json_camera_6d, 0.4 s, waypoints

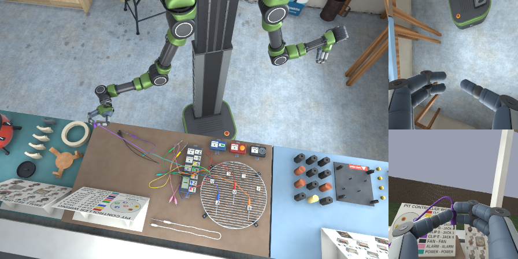R -528 -23 1304, -27 71 -65, -91 -41 -7, 2, tips 0 -9 126, 12 9 130, -12 11 130. L 808 -451 1622, -12 64 76, 11 -75 65, 23, tips 0 21 129, 12 -20 131, -12 -19 131. Base. Camera 2389, 0 -41 -91
{"right": {"position": [-0.528, -0.023, 1.304], "rotation": [0.319, -0.573, -0.754, -0.909, -0.409, -0.074], "gripper": 0.002, "thumb": [0.000, -0.009, 0.126], "index": [0.012, 0.009, 0.130], "middle": [-0.012, 0.011, 0.130]}, "left": {"position": [0.808, -0.451, 1.622], "rotation": [-0.987, -0.160, -0.021, 0.109, -0.755, 0.647], "gripper": 0.023, "thumb": [0.000, 0.021, 0.129], "index": [0.012, -0.020, 0.131], "middle": [-0.012, -0.019, 0.131]}, "base": [0.000, 0.000, 0.000]}

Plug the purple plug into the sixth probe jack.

{"right": {"position": [-0.529, -0.024, 1.296], "rotation": [0.318, -0.610, -0.726, -0.908, -0.416, -0.048], "gripper": 0.000, "thumb": [0.000, -0.001, 0.122], "index": [0.012, 0.001, 0.125], "middle": [-0.012, 0.003, 0.126]}, "left": {"position": [0.808, -0.451, 1.623], "rotation": [-0.987, -0.161, -0.023, 0.108, -0.756, 0.646], "gripper": 0.023, "thumb": [0.000, 0.021, 0.130], "index": [0.012, -0.020, 0.131], "middle": [-0.012, -0.020, 0.131]}, "base": [0.000, 0.000, 0.000]}
